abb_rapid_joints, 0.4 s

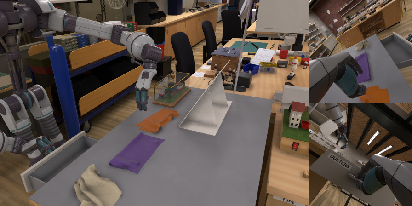R joints 23 51 -96 104 -85 -92 127, 380 -212 767, 88 -2 -47, 47 -1 88, 0, tips 23 48 152, 34 67 155, 6 68 154. L joints 77 34 -77 77 98 -58 -42, 759 67 997, 0 -1 -100, -24 97 0, 42, tips 21 -27 153, 30 -89 155, 6 -89 154. Torso joints 567. Base. Camera 1278 -839 1506, -41 80 -44, 90 44 -3
T_ROB_R: MoveAbsJ [23.5,50.9,-96.3,104.5,-84.8,-92.4,126.5], vmax, fine, tool0;
T_ROB_R: g_MoveTo 0.0;
T_ROB_R: Set_thumb [22.8,47.6,152.3];
T_ROB_R: Set_index [33.6,66.6,155.0];
T_ROB_R: Set_middle [6.0,67.5,154.1];
T_ROB_L: MoveAbsJ [77.1,34.1,-76.7,77.1,97.6,-58.5,-41.9], vmax, fine, tool0;
T_ROB_L: g_MoveTo 41.6;
T_ROB_L: Set_thumb [20.9,-27.1,153.3];
T_ROB_L: Set_index [29.8,-88.8,154.8];
T_ROB_L: Set_middle [5.8,-89.3,154.4];
Set_torso [567.5];
Set_base [0.0,0.0,0.0];

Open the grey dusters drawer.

T_ROB_R: MoveAbsJ [22.5,51.3,-96.7,105.2,-85.8,-93.2,126.1], vmax, fine, tool0;
T_ROB_R: Set_thumb [24.8,72.0,141.9];
T_ROB_R: Set_index [29.0,48.5,146.5];
T_ROB_R: Set_middle [6.5,59.1,149.9];
T_ROB_L: MoveAbsJ [77.1,34.2,-76.7,77.4,97.6,-58.4,-41.7], vmax, fine, tool0;
T_ROB_L: g_MoveTo 41.9;
T_ROB_L: Set_thumb [21.0,-26.8,153.3];
T_ROB_L: Set_index [29.8,-88.7,154.8];
T_ROB_L: Set_middle [5.9,-89.7,154.4];
